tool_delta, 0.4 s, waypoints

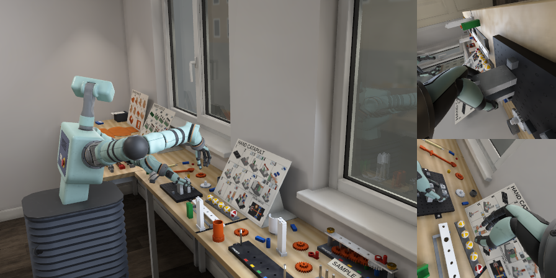R -44 598 1690, 0 100 0, 54 0 84, 25, tips 13 20 105, 17 58 106, 3 58 105. L -137 754 1874, 74 54 41, -52 5 86, 40, tips 8 -14 105, 17 -67 105, 4 -68 105. Base. Camera 816, -1 27 96, 100 3 0

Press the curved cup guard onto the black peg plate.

R500500500t500500499i500500500m500500500 L459496476499502499517t504510499i500493500m500494500 B500500500
